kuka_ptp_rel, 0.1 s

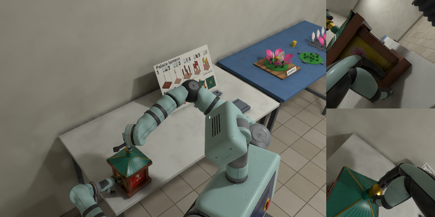R joints 118 29 -88 93 119 -119 161, 502 16 230, 1 0 -100, 83 -56 1, 20, tips 9 23 104, 14 56 106, 3 54 105. L joints 44 20 -7 69 123 -113 -42, 514 99 29, -5 -43 -90, 15 89 -43, 26, tips 13 -20 104, 18 -59 105, 3 -59 105. Torso joints 218. Base. Camera -89 597 1167, 44 -61 -66, -80 -60 2

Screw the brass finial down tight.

R: PTP_REL {A1 0.00, A2 -0.07, A3 0.00, A4 -0.10, A5 0.00, A6 -0.01, A7 -0.03}
R: GRIP(4.8)
R: SET_thumb({thumb_x 0.7, thumb_y 0.9, thumb_z -1.1})
L: PTP_REL {A1 0.01, A2 0.01, A3 0.02, A4 -0.07, A5 0.03, A6 -0.02, A7 -0.04}
L: GRIP(29.6)
